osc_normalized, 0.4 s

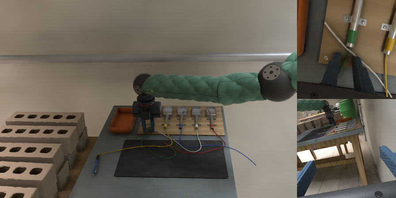R 474 -50 931, 56 83 -7, 83 -56 -3, 110. L 845 751 843, 14 -12 -98, -65 -76 0, 22. Camera -309 1452 1544, 79 -48 -39, -54 -84 -5

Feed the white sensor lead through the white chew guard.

[0.001, 0.002, -0.001, 0.000, 0.000, 0.000, -1.00, -0.114, 0.010, 0.141, -0.019, -0.027, 0.013, 0.12]
